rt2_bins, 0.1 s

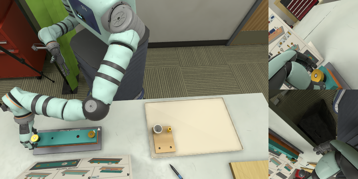R 308 -19 133, 44 87 25, -21 36 -91, 81, tips 13 -10 103, 18 89 104, 3 90 105. L 580 179 86, 0 -2 -100, -63 -78 1, 36, tips 13 -15 105, 18 -63 105, 3 -64 105. Base. Camera 417 578 792, -38 -33 -87, -69 72 3

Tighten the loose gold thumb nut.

0 128 128 128 128 128 128 0 128 128 128 128 128 128 128 128 128 128 128 128 129 128 129 142 128 128 128 128 128 128 128 128 128 128 128 128
